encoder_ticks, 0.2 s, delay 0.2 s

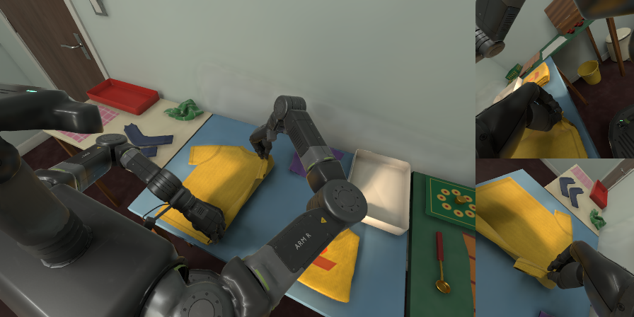R joints 87 27 -74 71 99 -82 -48, 554 -106 119, -1 -19 -98, 0 98 -19, 0, tips 15 39 125, 22 51 126, 2 48 124, -12 47 122, -28 49 110. L joints 69 27 -87 134 53 -53 18, 232 -81 56, 0 -19 -98, 0 98 -19, 0, tips 15 -40 124, 22 -51 126, 5 -48 126, -13 -47 122, -28 -49 110. Torso joints 242. Base. Camera 33 -304 725, 57 34 -74, 46 -89 -5
3043,2357,1208,2855,3171,1110,1505,0,15,39,125,22,51,126,2,48,124,-12,47,122,-28,49,110,2830,2354,1056,3577,2651,1443,2256,0,15,-40,124,22,-51,126,5,-48,126,-13,-47,122,-28,-49,110,242,0,0,2048

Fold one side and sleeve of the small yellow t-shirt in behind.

3053,2311,1200,2843,3150,1111,1537,0,21,81,99,18,25,112,5,37,118,-12,46,122,-28,50,110,2822,2380,1058,3587,2653,1467,2240,0,21,-79,101,19,-30,114,6,-36,118,-13,-46,122,-28,-49,110,242,0,0,2048
